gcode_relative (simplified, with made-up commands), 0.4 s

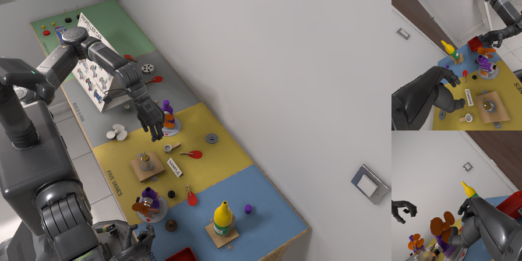R 196 -189 100, 68 73 4, 66 -63 41, 20, tips 17 22 106, 17 72 108, 6 44 74, -10 41 66, -21 39 59. L 351 43 237, 0 0 -100, -21 98 0, 38, tips 15 -20 125, 23 -73 125, 6 -73 125, -10 -40 66, -22 -39 60. Base. Camera 103 -693 1168, 32 55 -77, 86 -51 0

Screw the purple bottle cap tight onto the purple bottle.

T1 G91 G1 X0.1 Y-0.2 Z-0.1 A0.0 B0.0 C0.0 S20.5
T2 G91 G1 X0.2 Y0.1 Z-0.4 A0.0 B0.0 C0.0 S37.4
M100 (base) -7.3 14.0 -6.1
